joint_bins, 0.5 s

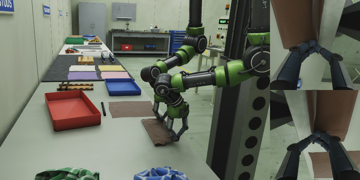R joints -28 -16 91 19 -109 29, 232 -102 851, 1 0 -100, 100 -1 1, 0, tips 0 -7 145, 12 4 147, -12 5 147. L joints -30 -15 90 20 -109 31, 232 93 851, 0 1 -100, -100 0 0, 0, tips 0 6 145, 12 -4 147, -12 -4 147. Torso joints 832. Base. Camera 609 937 1316, -21 -93 -29, -98 21 4

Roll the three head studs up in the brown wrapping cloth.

128 128 128 128 128 128 0 128 128 128 128 128 128 128 128 128 128 129 127 129 127 128 0 128 128 128 128 128 128 128 128 128 128 128 128 128
